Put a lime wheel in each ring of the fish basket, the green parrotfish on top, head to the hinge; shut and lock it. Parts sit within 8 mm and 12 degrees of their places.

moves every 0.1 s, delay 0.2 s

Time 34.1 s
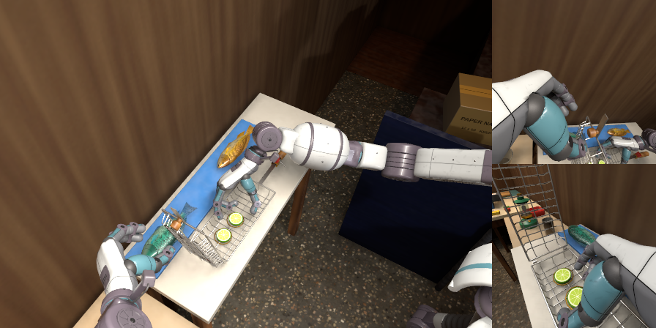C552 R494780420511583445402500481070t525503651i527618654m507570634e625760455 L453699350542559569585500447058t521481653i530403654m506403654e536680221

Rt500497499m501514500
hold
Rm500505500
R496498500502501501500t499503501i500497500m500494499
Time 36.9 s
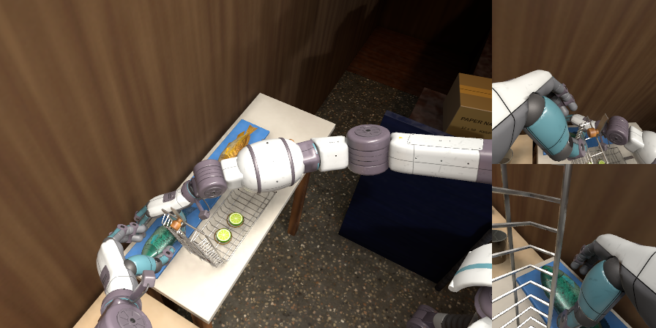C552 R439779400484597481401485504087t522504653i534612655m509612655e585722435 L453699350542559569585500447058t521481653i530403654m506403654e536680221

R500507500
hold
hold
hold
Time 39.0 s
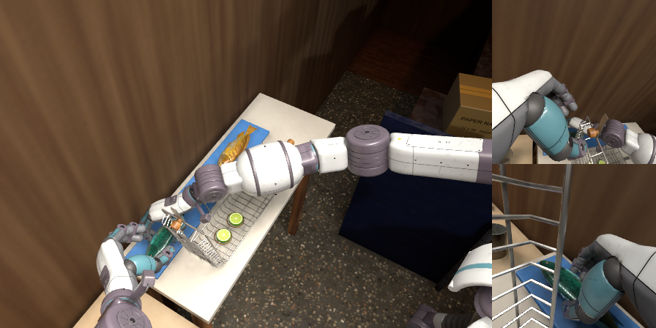C552 R439785400483596479401484504046t522525652i533594654m509589654e585722435 L453699350542559569585500447058t521481653i530403654m506403654e536680221

Rt500508499i500493499
Rt500507499i500494499m500495499
Rt500506500i500494500m500495500
Rt500506500
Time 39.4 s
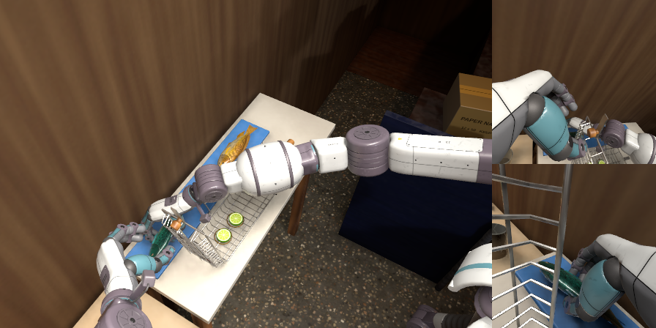C552 R439785400483596479401484504034t522531652i533588654m509583653e585722435 L453699350542559569585500447058t521481653i530403654m506403654e536680221

Rt500507499i500495500m500495500
Rt500509498i499494499m500494499
Ri499493499
R500499500m499494498
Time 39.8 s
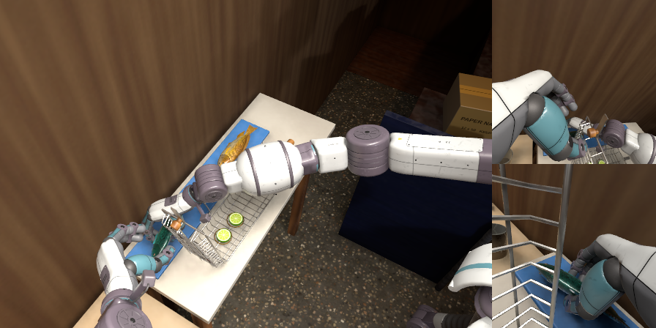C552 R439784400483596479401484504029t522533652i534585654m509581654e585722435 L453699350542559569585500447058t521481653i530403654m506403654e536680221

R500491500t500507499m499495498
R501482501500501500500t501507499m500495499e500486510
R508473507500503500500t501508499i500497500m500495499e505477525
R517471514500506500500i500496500e514478538
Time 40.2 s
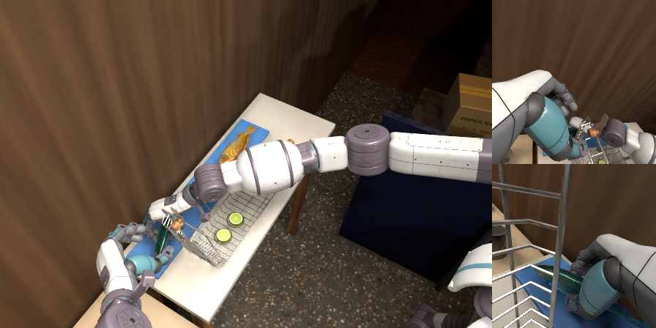C552 R439783400483596479401484504023t521536652i533581654m508578653e585722435 L453699350542559569585500447058t521481653i530403654m506403654e536680221

R531480526501511501500t500509498i500495499m500494498e527492549
R541492534501514501500t500510498m500493498e537509551
R545499540500516502500i500495499e542516549
R546500538500516502500e541515543
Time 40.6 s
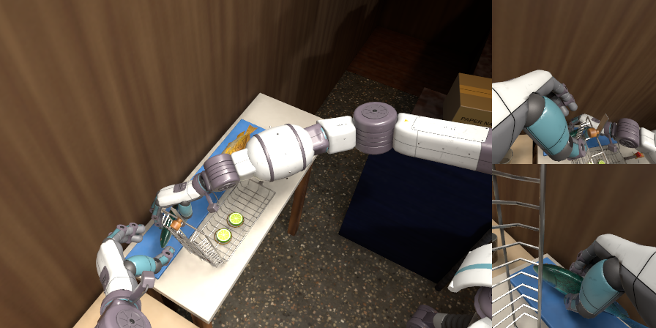C552 R447774407480596483403482516022t522536652i533580654m509577654e590715449 L453699349542559569585500447058t521481653i530403654m506403654e536680221

R549499530501517502500e541514537
R553499518501517501500e538516530
R554500500501515501500e532517522
R553501486501513500500e525517513
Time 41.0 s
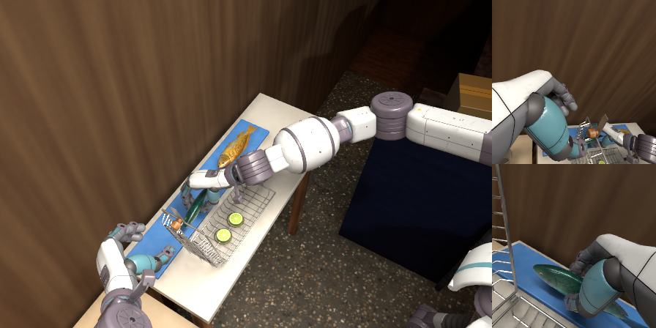C552 R466773422472595489410478538022t521536653i534579654m509577654e608722468 L453699350542559569585500447058t521481653i530403654m506403654e536680221

R545504479501510500500e516516505
R534509481501508500500e510515500
R520515488501505499500e505513497
R508514494e502509496
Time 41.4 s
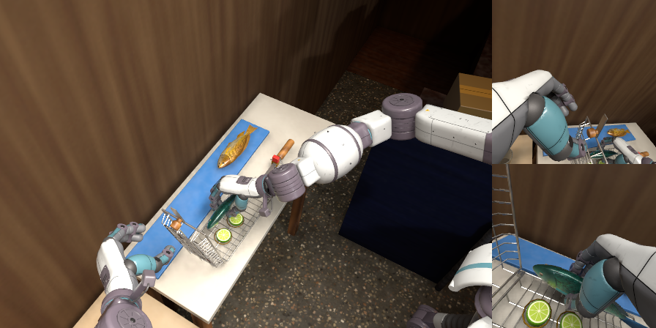C552 R486774418468595495419476553022t521536653i534579654m509576654e619729474 L453699350542559569585500447058t521481653i530403654m506403654e536680221

R501509498e500503497
Re499501499
hold
hold
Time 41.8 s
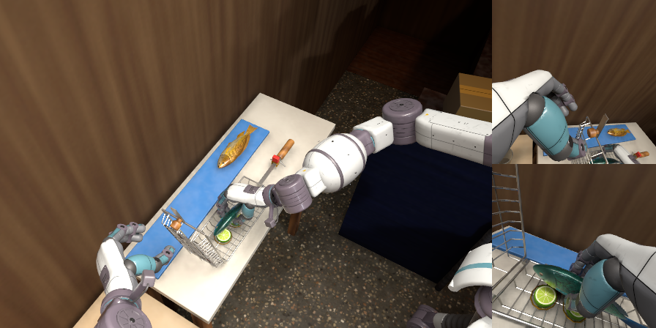C552 R489779416469595496420476555022t521536653i534579654m509576654e621733473 L453699350542559569585500447058t521481653i530403654m506403654e536680221

R500503501500498500500
R501508503500497500500
R501510504
R500507502
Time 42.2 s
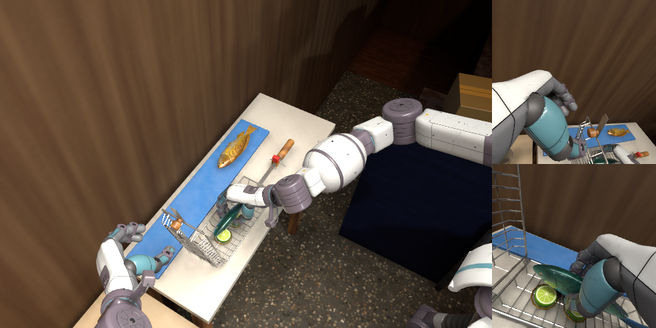C552 R489780416469595496419476554022t521536653i534579654m509576654e621733474 L453699350542559569585500447058t521481653i530403654m506403654e536680221

R500505501t502511497
R501505501
hold
hold
